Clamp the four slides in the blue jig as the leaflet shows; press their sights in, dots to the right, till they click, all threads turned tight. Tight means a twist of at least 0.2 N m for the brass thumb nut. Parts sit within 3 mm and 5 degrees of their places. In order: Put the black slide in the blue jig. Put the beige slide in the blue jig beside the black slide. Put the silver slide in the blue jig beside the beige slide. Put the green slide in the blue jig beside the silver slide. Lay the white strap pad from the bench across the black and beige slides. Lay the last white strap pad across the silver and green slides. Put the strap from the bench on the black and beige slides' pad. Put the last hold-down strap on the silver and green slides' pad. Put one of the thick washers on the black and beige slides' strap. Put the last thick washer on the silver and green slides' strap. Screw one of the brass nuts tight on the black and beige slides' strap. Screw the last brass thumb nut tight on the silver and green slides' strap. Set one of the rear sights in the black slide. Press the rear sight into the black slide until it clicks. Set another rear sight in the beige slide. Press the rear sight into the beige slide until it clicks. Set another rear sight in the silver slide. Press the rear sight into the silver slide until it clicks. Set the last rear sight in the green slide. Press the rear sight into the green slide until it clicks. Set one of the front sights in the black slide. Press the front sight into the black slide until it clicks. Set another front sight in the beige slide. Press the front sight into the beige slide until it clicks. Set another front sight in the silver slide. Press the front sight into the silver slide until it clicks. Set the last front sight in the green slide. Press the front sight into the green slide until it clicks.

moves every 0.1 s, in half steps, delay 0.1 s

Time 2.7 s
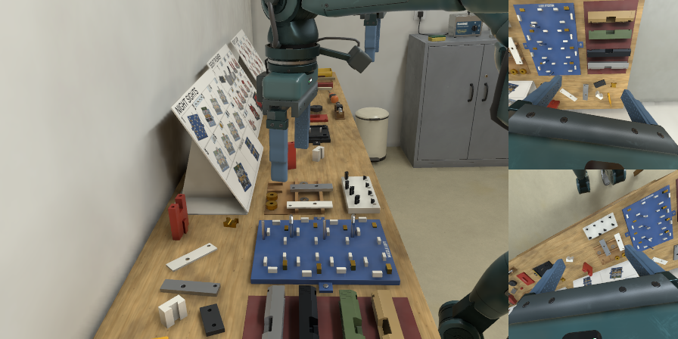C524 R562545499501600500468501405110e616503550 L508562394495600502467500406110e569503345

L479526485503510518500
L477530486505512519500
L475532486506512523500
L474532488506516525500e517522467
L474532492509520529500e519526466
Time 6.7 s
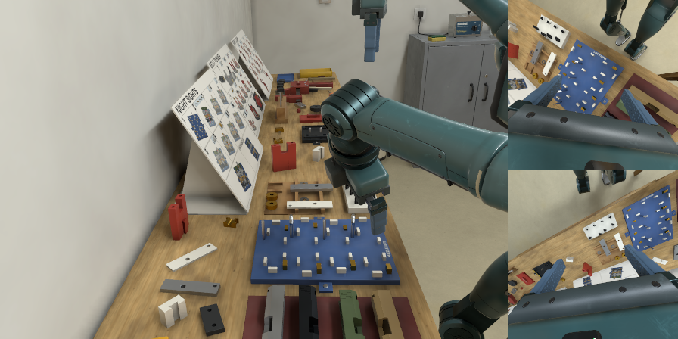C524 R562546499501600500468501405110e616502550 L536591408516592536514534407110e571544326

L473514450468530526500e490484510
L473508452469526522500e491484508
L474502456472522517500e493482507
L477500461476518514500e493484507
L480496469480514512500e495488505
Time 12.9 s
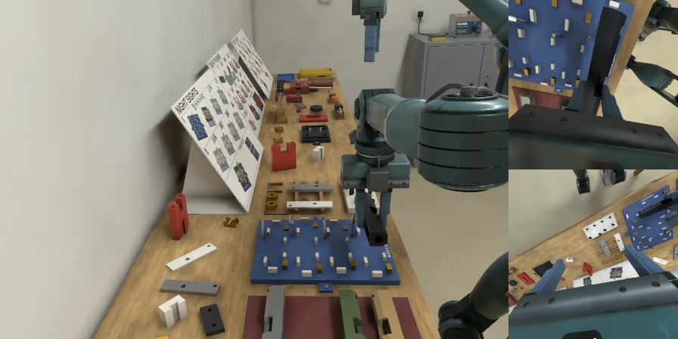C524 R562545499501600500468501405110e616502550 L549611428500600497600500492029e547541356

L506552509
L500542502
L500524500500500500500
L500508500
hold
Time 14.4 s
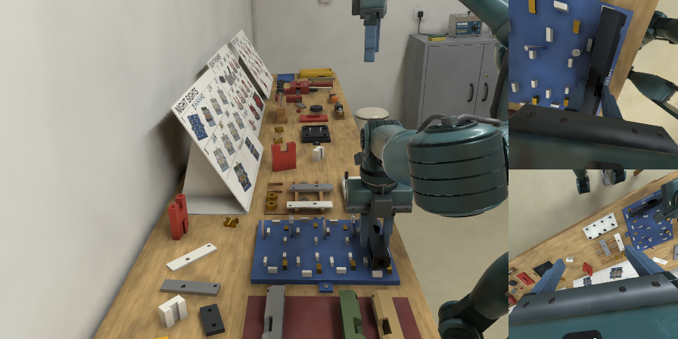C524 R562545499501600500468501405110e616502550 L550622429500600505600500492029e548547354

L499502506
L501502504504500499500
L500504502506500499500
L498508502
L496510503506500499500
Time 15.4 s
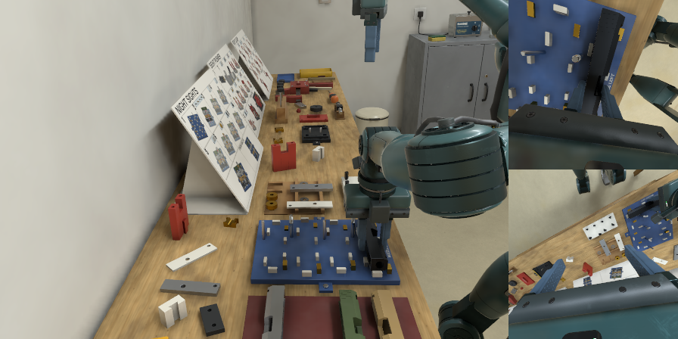C524 R562546499501600500468501405110e616503550 L549625430501600509600500492029e548548353

hold
L503494493
L505484493492500499500
L505476493
L505476491494500501500
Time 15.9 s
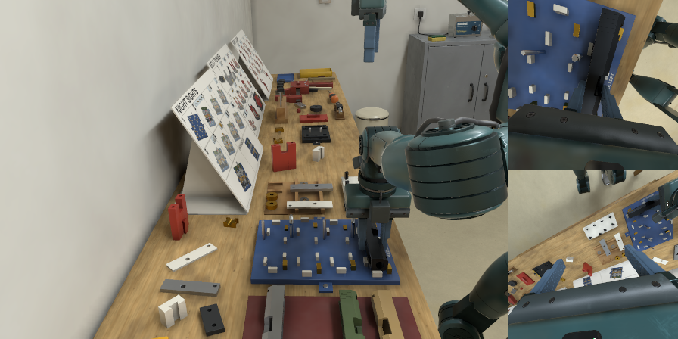C524 R562545499501600500468501405110e616502550 L549622430501600506600500492029e548547353

L501484496
L500494500
hold
hold
L500506502506500499500
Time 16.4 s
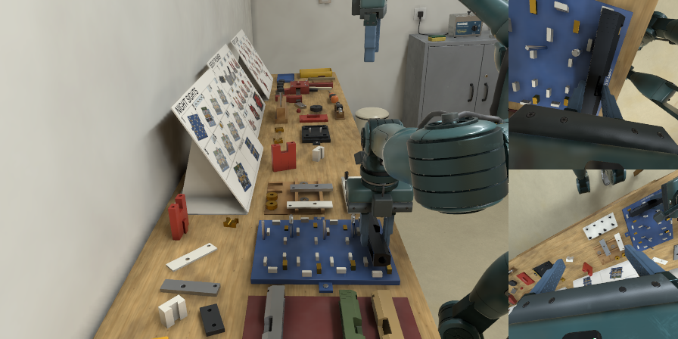C524 R562545499501600500468501405110e616502550 L550621429500600506600500492029e548546353

L500512502510500498500
L501510504
L501504506
L501502506504500499500
L500504502506500499500
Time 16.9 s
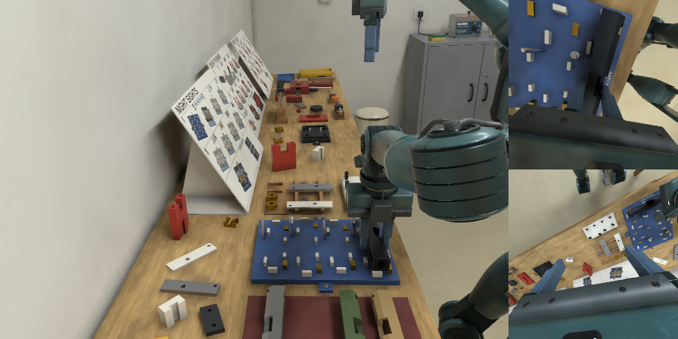C524 R562545499501600500468501405110e616502550 L550623430501599510600500492029e549548352

L498506498
L498508498
L498512498502500500500
L500512498
hold
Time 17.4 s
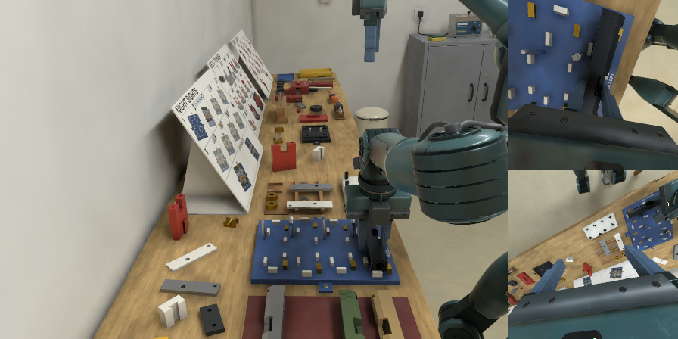C524 R562545499501600500468501405110e616502550 L549625430501599512600500492029e549549351

hold
hold
L502502498500500500510
L502502500500500500509
hold
L502500500
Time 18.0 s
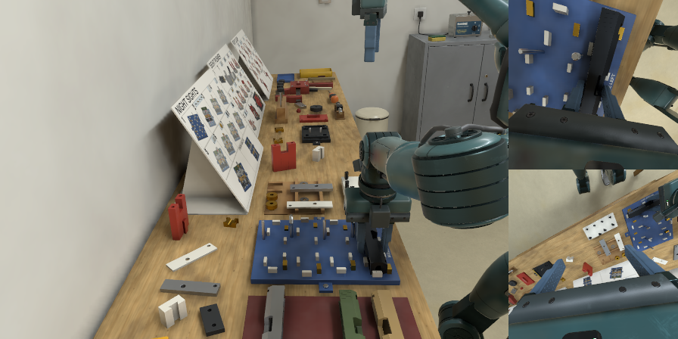C524 R562545499501600500468501405110e616502550 L549625430501599512600500492038e549549351

hold
hold
hold
L500478500
L499454496500494498500
L497448480497466496500
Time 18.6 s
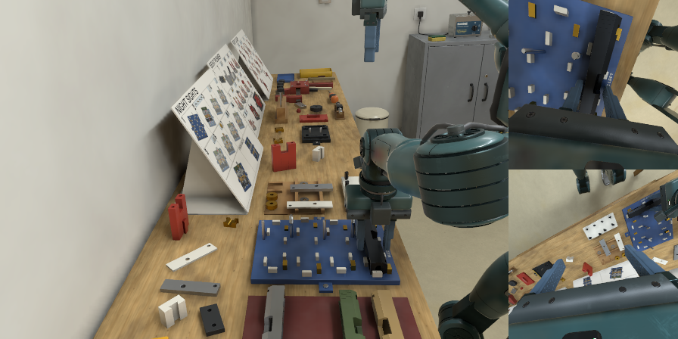C524 R562545499501600500468501405110e616502550 L549620430501599512600500493038e550547350

L496458462497434492503e520480464
L494476450496410490500e531484456
L493492444496398490500
L494502440494394489500
L492500441494394491500
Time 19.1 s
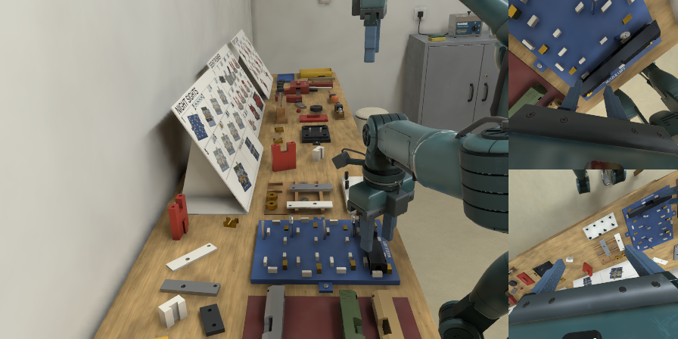C524 R562545499501600500468501405110e616502550 L547614417501600509573493568041e558545338

L494500440494394491500
L494500442495392493500
L492500442495392493500
L492502442495392495500e540498463
L492502441495394495500e541498467
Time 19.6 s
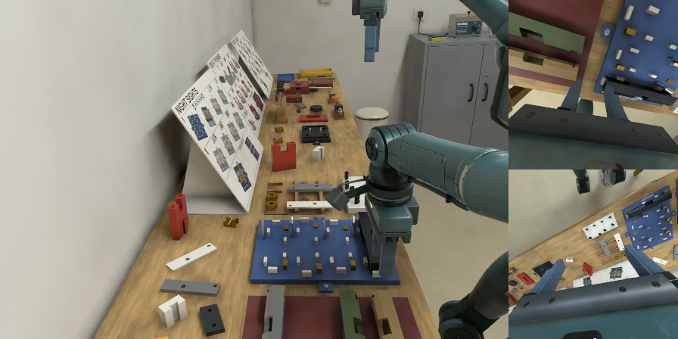C524 R562545499501600500468501405110e616502550 L546615401500600505483495598041e569546328

L492500441495394495500e543500468
L492500441495392495500e544502470
L492500442495394497500e542500473
L493502446496400499500
L494502452496412499500
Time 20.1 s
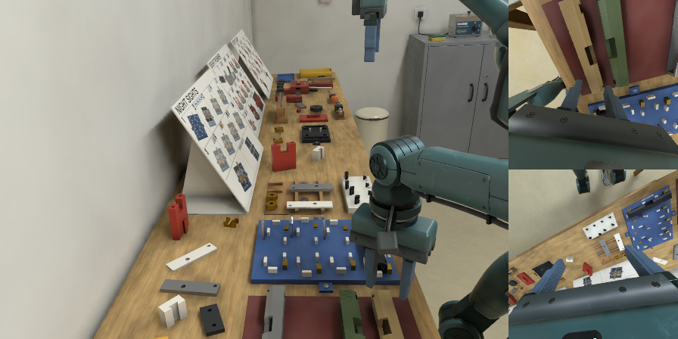C524 R562545499501600500468501405110e616502550 L544615384500600501406500534041e581546320

L496506464496436499500
L496508478498460500500
L498508490500480500500
hold
L500500500
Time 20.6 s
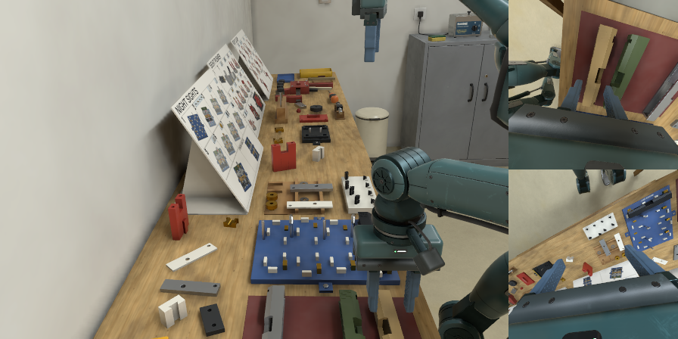C524 R562545499501600500468501405110e616502550 L543616379500600500400500507041e585546318

hold
L500502500
L498514500
L496528499498502500500
L498538498
L500542500
L500536500
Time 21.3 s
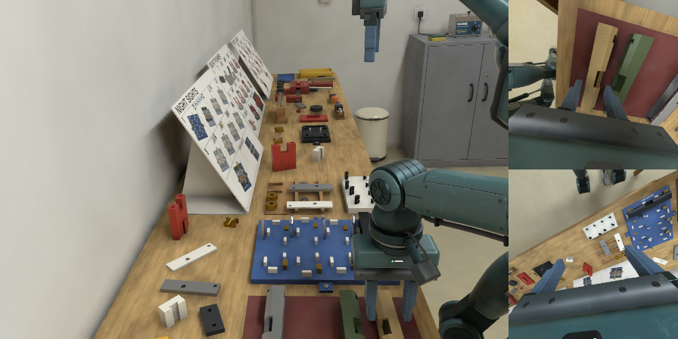C524 R562545499501600500468501405110e616502550 L543623379500600499400500509041e582547319

L500526500
L500514500
hold
hold
L500498500500500500460
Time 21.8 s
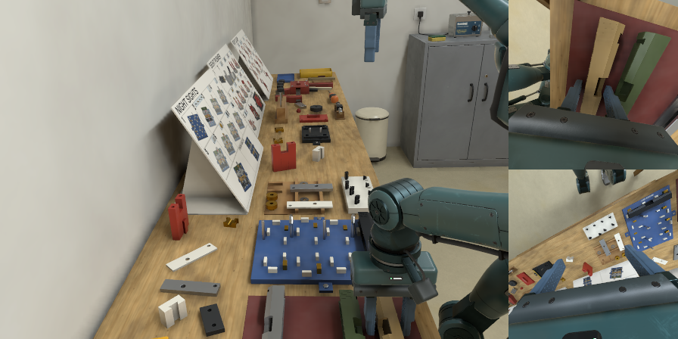C524 R562545499501600500468501405110e616502550 L543627379500600499400500509041e581548320

hold
hold
hold
hold
hold
L500476500
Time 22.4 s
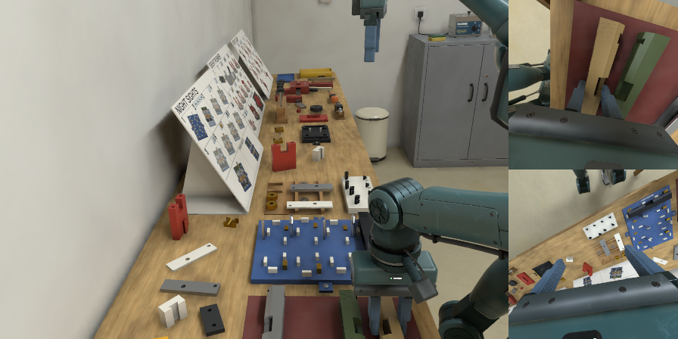C524 R562545499501600500468501405110e616502550 L543627379500600499400500509029e581548320

L500446502500504500500
L498418511500522500500
L496408525500544500500
L493432542498574500500
Re500502500 L491466556498598500500e447486531
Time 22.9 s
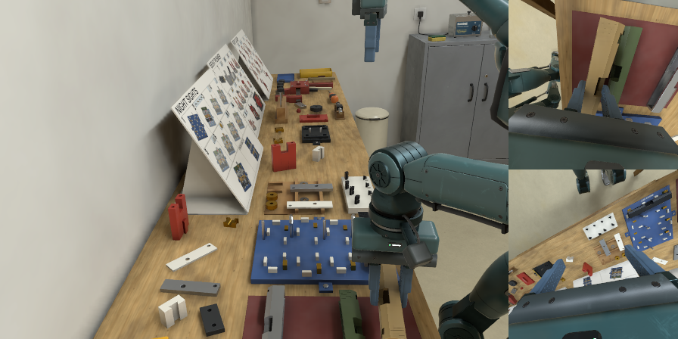C524 R562545499501600500468501405110e616502550 L542609384500600500408500540029e580546320

L488488563498610500500
L488494563500612500500
L490498563500612498500
L490498563500610500500
L488498563500612500500e448490552
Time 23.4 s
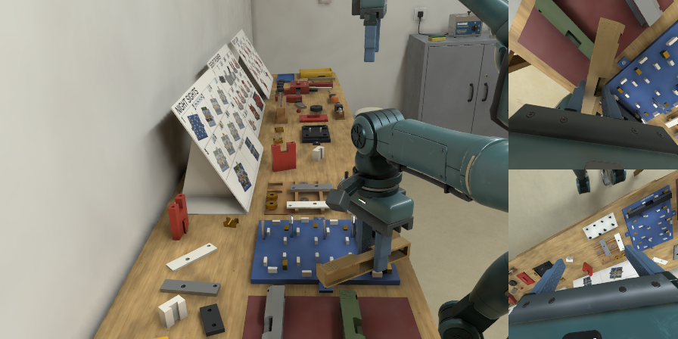C524 R562545499501600500468501405110e616503550 L539608400501600499477501597029e564544332

L488498563498612500500e449488555
L488498563500612500500e455490554
L490500563500612500500
L490498563500612500500
L490498563500610498500
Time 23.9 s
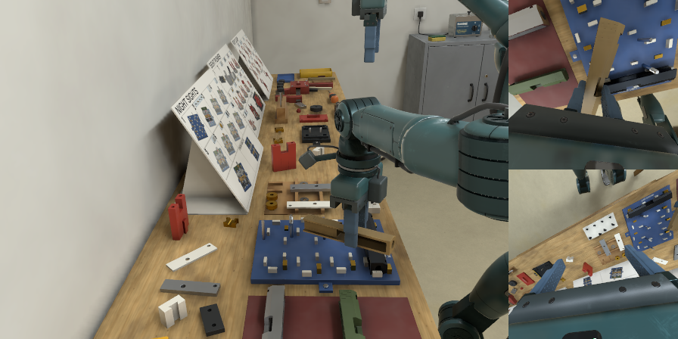C524 R562545499501600500468501405110e616503550 L536608419500600498579501561029e552542347

L490498561500606498500
L489502557500598500500e473498555
L493526540500570500500e481504542
L497550521502538500500
L499556506502514500500
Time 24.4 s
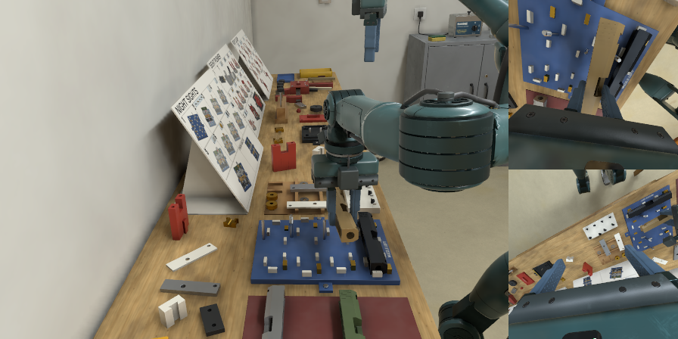C524 R562545499501600500468501405110e616502550 L534614431500600497600500493029e546544359

L500548500
L500528500500500500500
hold
hold
hold
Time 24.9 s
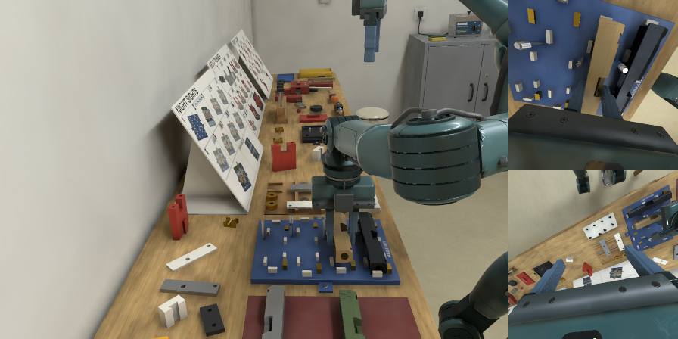C524 R562545499501600500468501405110e616502550 L534620431500600497600500491029e545547360

hold
L502502498502500500500
L501506496
L501510496
L500508498
L500506502
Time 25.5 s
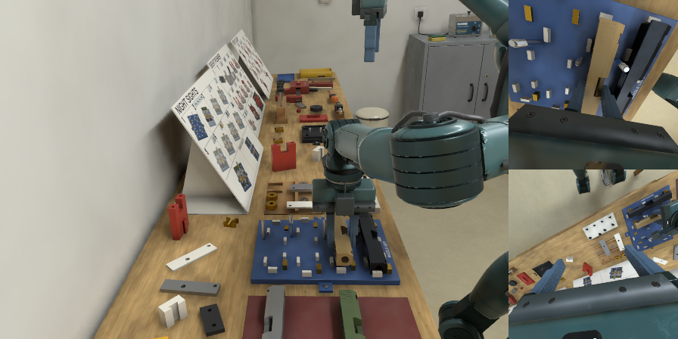C524 R562545499501600500468501405110e616502550 L534622430500600498600500491029e546548359

L501502506
L501502504504500499500
L500504502506500499500
L498506500
L498510498
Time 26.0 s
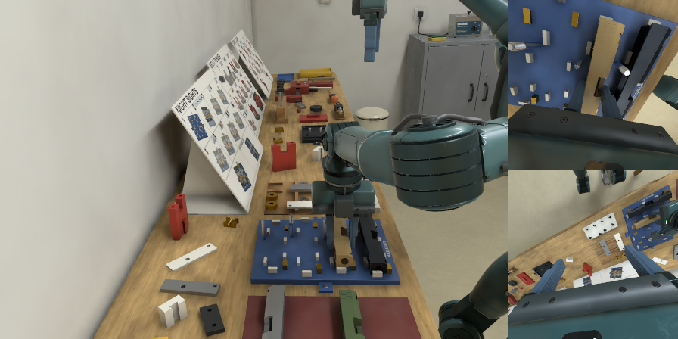C524 R562545499501600500468501405110e616502550 L534623431500600500600500491029e546549359

L498510498502500500500
L500510500
hold
hold
hold
L502500498500500500510
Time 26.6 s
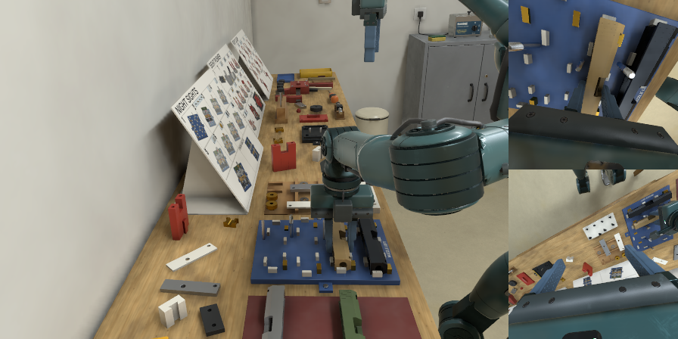C524 R562545499501600500468501405110e616502550 L533625431500600500600500491029e546550359

L502500500500500500509
hold
hold
hold
hold
L500480498
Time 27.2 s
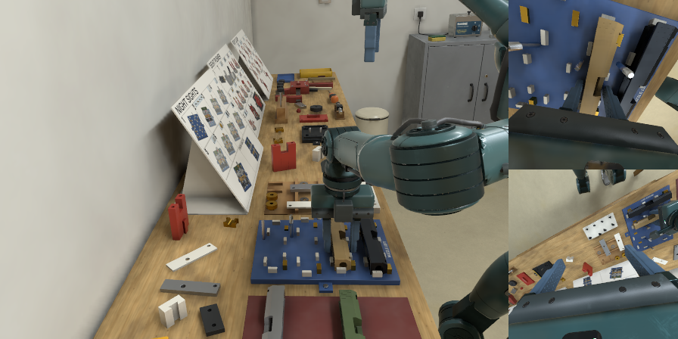C524 R562545499501600500468501405110e616502550 L534625431500600500600500491038e546550359

L499458496
L500444478
L500444453500500500503
L493466424
L484488405e548490423
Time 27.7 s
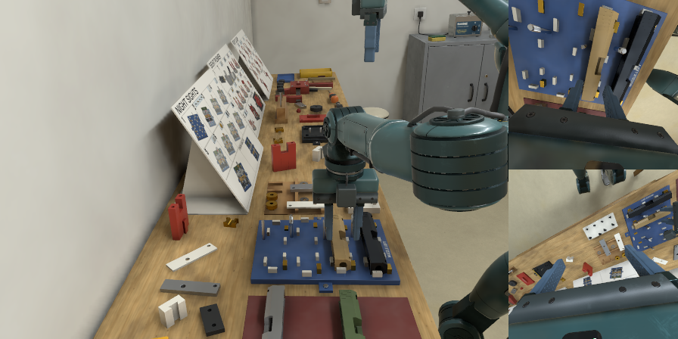C524 R562545499501600500468501405110e616502550 L533613419500600501600500491041e551545349

L464500399500502498500e550492426
L444500398
L418500400
L399502406
L394504417
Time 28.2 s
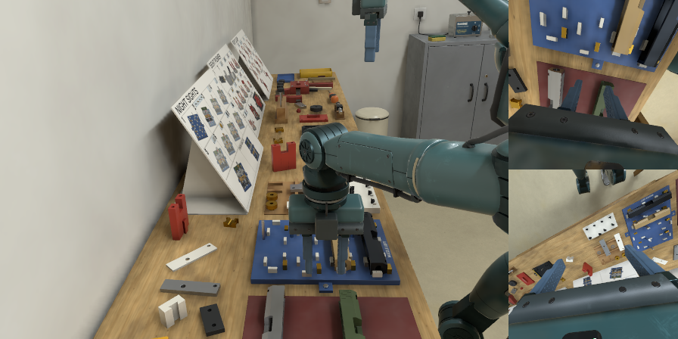C524 R562545499501600500468501405110e616503550 L513613392501600501600499491041e561544335

L403506431
L429512455498502502500
L457516475
L480512491
L494504499
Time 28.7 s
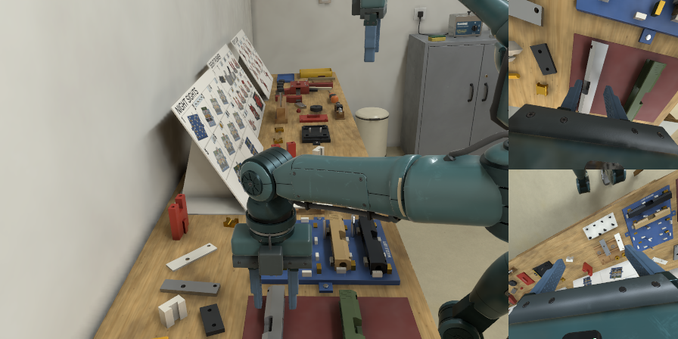C524 R562545499501600500468501405110e616503550 L500616383500600500599500490041e559546338

hold
hold
L498514500
L496530501
L498542502
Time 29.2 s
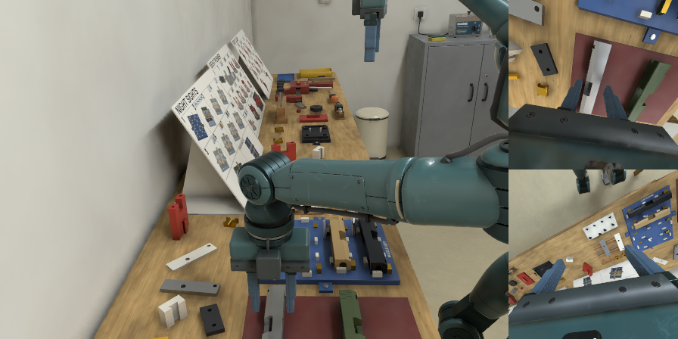C524 R562545499501600500468501405110e616503550 L500619383500600500599500490041e558547338

L500544500e491510510
L500538500e491506510
L500528502
L500514500
hold
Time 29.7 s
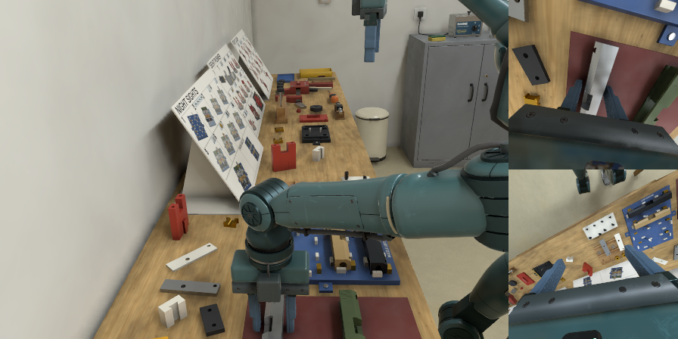C524 R562545499501600500468501405110e616503550 L500628383500600500599500490041e557549340

L500500500
L500500500500500500460
hold
L500500500
hold
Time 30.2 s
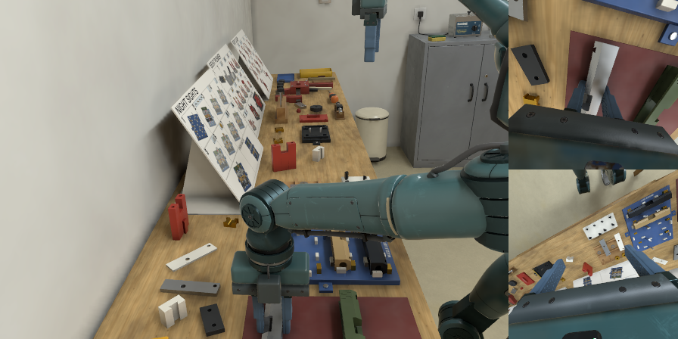C524 R562545499501600500468501405110e616503550 L500628383500600500599500490029e557549340

hold
hold
L500476500
L500450502500494500500
L504424513500476500500
L511416527500454500500
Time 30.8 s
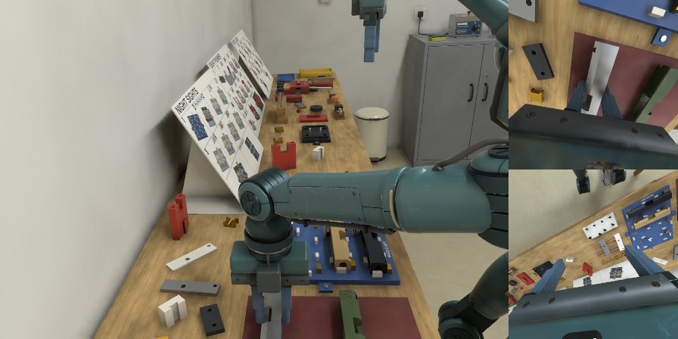C524 R562545499501600500468501405110e616503550 L500619384500600500600500497029e558546339

L515438540498426500500
L521472549498404498500
L522492557498394500500e482492523
L522496557498394500500e485492521
L524498555500394500500e484492523
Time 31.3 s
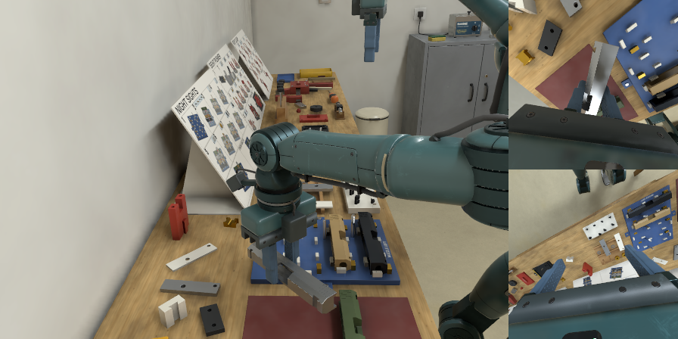C524 R562546499501600500468501405110e616502550 L506611399500600499561501580029e555543342

L524500555500392500500
L522498557498392500500
L524498557498392500500
L524498555498392500500
L524498555498394502500
